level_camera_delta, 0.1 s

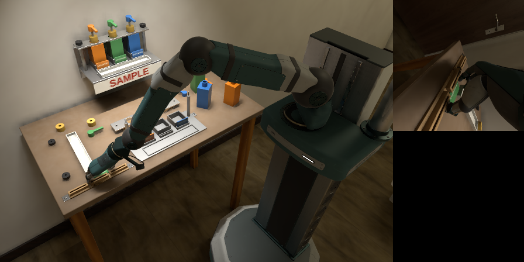R -339 867 716, -30 86 41, -82 -1 -57, 45, tips 14 6 124, 15 89 125, 6 43 74. Base. Camera 1720, 1 67 74, 100 -2 0

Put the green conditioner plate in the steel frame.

R500503499500500500495t502504500i500493500m500500500 B500500500
